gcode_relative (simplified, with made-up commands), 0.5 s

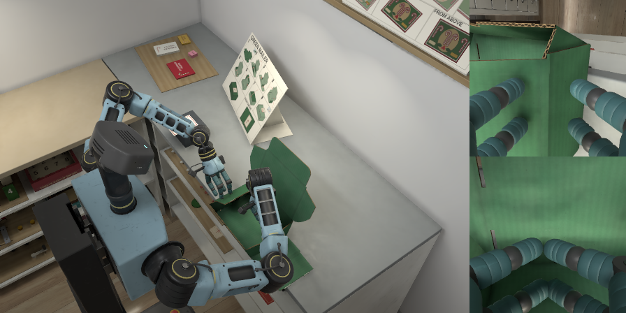R 487 -34 74, 9 0 -100, 1 100 0, 0, tips 18 -11 126, 19 5 123, -19 5 124, -19 -6 124. L 426 133 88, 0 -58 -82, 0 82 -58, 34, tips 18 25 131, 19 -26 131, -19 -25 131, -19 25 131. Base. Camera -97 -772 1394, 37 57 -73, 83 -56 -2

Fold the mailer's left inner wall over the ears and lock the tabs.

T1 G91 G1 X-2.0 Y-5.9 Z10.2 A0.0 B0.6 C-0.1 S37.9
T1 M100 (thumb) 0.0 -18.8 5.9
T1 M100 (index) 0.0 26.7 10.1
T1 M100 (middle) 0.0 31.2 11.2
T1 M100 (ring) 0.0 -30.2 11.2
T2 G91 G1 X0.0 Y0.0 Z0.0 A0.0 B0.0 C0.0 S33.9
T2 M100 (middle) 0.0 1.4 0.0
